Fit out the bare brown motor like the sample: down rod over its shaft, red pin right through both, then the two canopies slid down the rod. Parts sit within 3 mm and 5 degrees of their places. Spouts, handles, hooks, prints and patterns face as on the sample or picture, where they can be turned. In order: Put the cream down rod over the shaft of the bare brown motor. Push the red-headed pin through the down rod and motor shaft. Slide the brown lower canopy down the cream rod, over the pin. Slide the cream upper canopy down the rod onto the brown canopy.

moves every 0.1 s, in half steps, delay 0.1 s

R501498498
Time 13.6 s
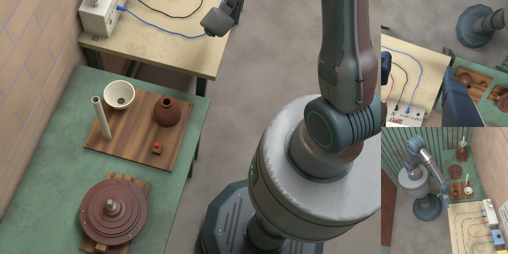C565 R537755452500600499476499403090e565619397

E509510
E530535
E558569
E585601
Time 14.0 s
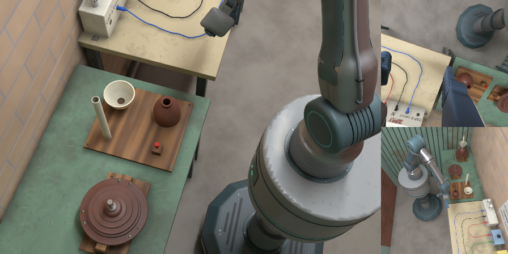C565 R537755452500600499476499403090e564619397

E599618
E597615
E578592
hold
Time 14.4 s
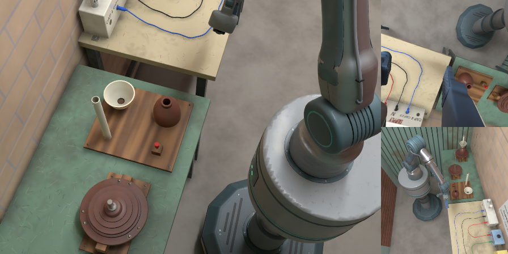C565 R537755452500600499476499403090e564619397

hold
hold
hold
hold
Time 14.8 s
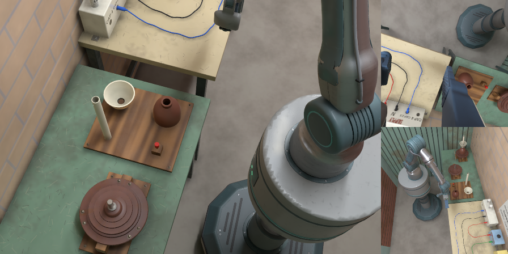C565 R537755452500600499476499403090e564619397

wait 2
R491500490500498502500
R479504482501494504496
R459508467499486506500
R440514454498480509492
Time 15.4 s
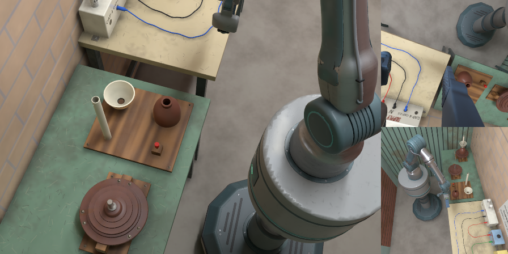C565 R534756450498600499478499402090e564619397

R423520442498478513500
R415524437496476515496
R411522434498474516500
R411522435497472516495
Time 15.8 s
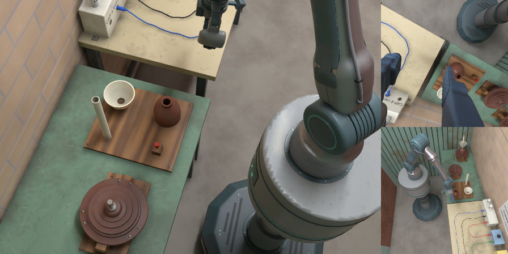C565 R518760439491600497494496400078e558620395

R412522433497472516500
R411524433496474516496
R410522432497474516500
R411522432498474516496
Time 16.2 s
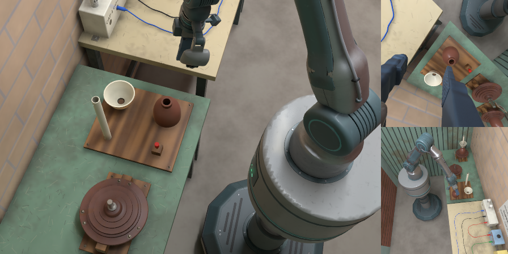C565 R500766427482598493513495401069e549623393

R411522432498472516500
R411522433497472516496
R409522434496474516500
R411522435497474516497
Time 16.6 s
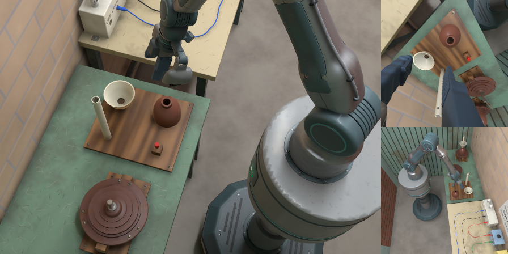C565 R482771414474596487532496405062e538627391

R416522438497476516500
R422518442497476514500
R437514451497480512500
R450510461499484511497
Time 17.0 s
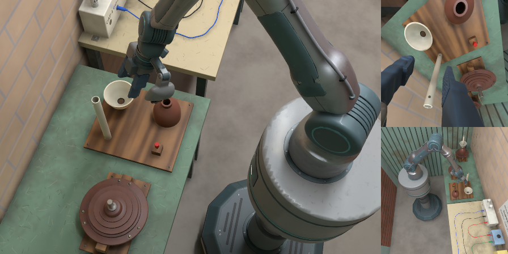C565 R467775403469593481546498411059e528633389

R466506474500490509500
R478502482499494506500
R489500491
hold
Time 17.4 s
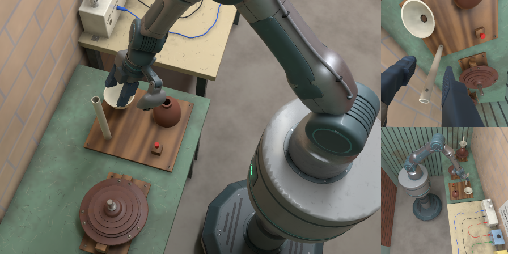C565 R459777397466591478554500416056e523636387

hold
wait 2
R502496497
hold
R505496496
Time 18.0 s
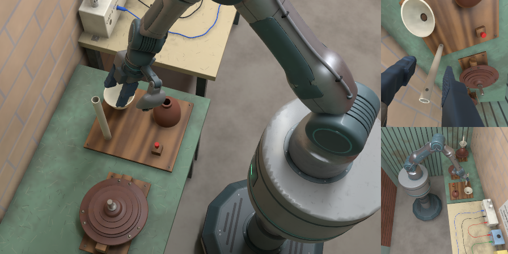C565 R459777397466591478554500416056e523637387

R504496498
hold
hold
hold
R493506493500500500497
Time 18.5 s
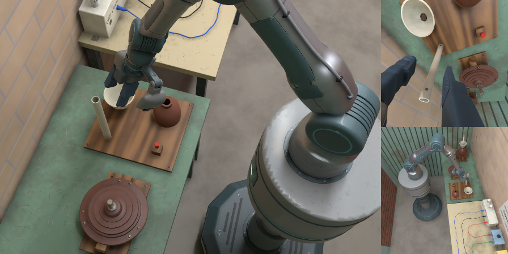C565 R459777397466591478554500416056e523636387

R480514487500498500491
R462526481
R449534476502498501486
R447536475
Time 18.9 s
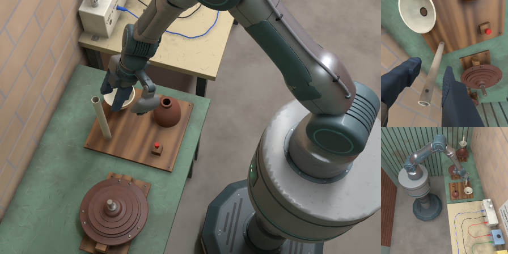C565 R453781395466591477555499416043e520640386

R452532478502500501492
R464520486
R477510492499500502500
R489500498
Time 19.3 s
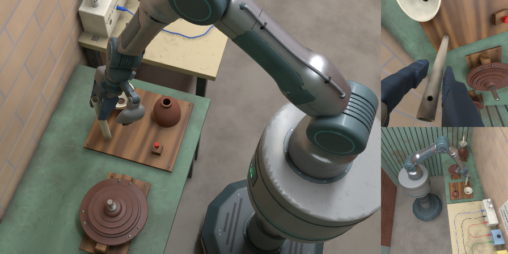C565 R444787391466591478555500416033e512647384

hold
hold
hold
R502498501500500500468
hold
